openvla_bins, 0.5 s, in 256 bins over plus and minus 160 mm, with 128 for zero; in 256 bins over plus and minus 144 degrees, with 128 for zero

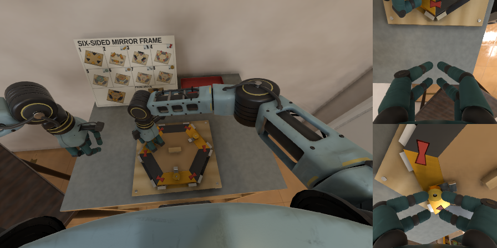R -154 81 597, -10 62 78, 75 56 -35, 18, tips 18 -17 108, 19 18 108, -19 15 107, -19 -15 107. L -313 73 481, 0 53 85, 10 85 -52, 7, tips 19 12 131, 19 -11 131, -19 -12 131, -19 11 131. Base. Head -5 58. Camera 588, 0 -53 -85

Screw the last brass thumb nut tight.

125 113 137 128 156 174 8 128 128 128 128 128 128 128 128 128 128 128 128 128 128 128 128 128 128 17 128 128 128 128 128 128 128 128 128 128 128 128 128 128 128 128 128
